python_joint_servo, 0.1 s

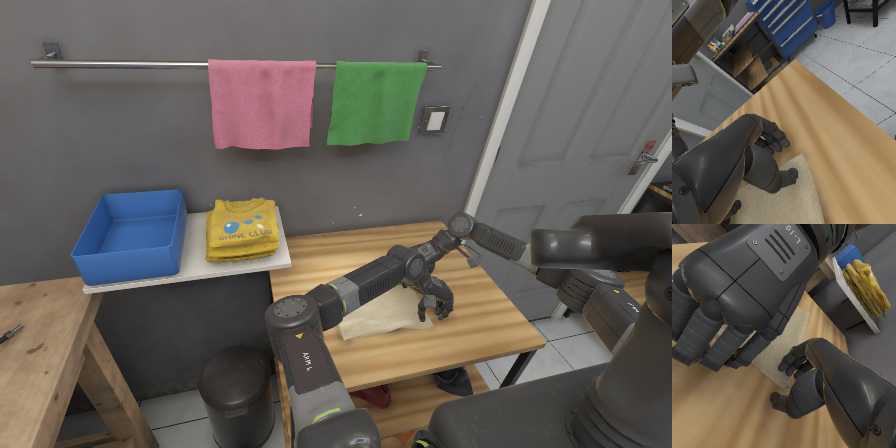R joints 77 31 -75 62 107 -66 -71, 595 -141 16, 11 2 -99, 0 100 2, 34, tips 15 22 124, 21 71 125, 4 71 125, -12 72 122, -27 74 109. L joints 77 7 -82 76 87 -56 -27, 467 -138 17, 0 -2 -100, 0 100 -2, 34, tips 15 -22 125, 21 -71 125, 4 -71 125, -13 -72 121, -28 -74 110. Torso joints 237. Base. Camera -47 301 731, 78 -24 -58, -25 -97 6
right.servo_j([1.350, 0.549, -1.307, 1.086, 1.866, -1.149, -1.236])
right.gripper.move(0.034)
right.move_thumb(0.015, 0.022, 0.124)
right.move_index(0.021, 0.071, 0.125)
right.move_middle(0.004, 0.071, 0.125)
right.move_ring(-0.012, 0.072, 0.122)
right.move_little(-0.027, 0.074, 0.109)
left.servo_j([1.345, 0.122, -1.433, 1.329, 1.527, -0.980, -0.480])
left.gripper.move(0.034)
left.move_thumb(0.015, -0.022, 0.125)
left.move_index(0.021, -0.071, 0.125)
left.move_middle(0.004, -0.071, 0.125)
left.move_ring(-0.013, -0.072, 0.121)
left.move_little(-0.028, -0.074, 0.110)
torso.move(0.237)
base.move(0.000, 0.000, 0.000)

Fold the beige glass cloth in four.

right.servo_j([1.350, 0.548, -1.309, 1.082, 1.864, -1.149, -1.236])
right.gripper.move(0.026)
right.move_thumb(0.015, 0.026, 0.124)
right.move_index(0.021, 0.066, 0.125)
right.move_middle(0.004, 0.066, 0.125)
right.move_ring(-0.012, 0.067, 0.122)
right.move_little(-0.027, 0.069, 0.109)
left.servo_j([1.340, 0.123, -1.433, 1.327, 1.527, -0.976, -0.485])
left.gripper.move(0.024)
left.move_thumb(0.015, -0.028, 0.125)
left.move_index(0.021, -0.066, 0.125)
left.move_middle(0.004, -0.067, 0.125)
left.move_ring(-0.013, -0.068, 0.121)
left.move_little(-0.028, -0.070, 0.110)
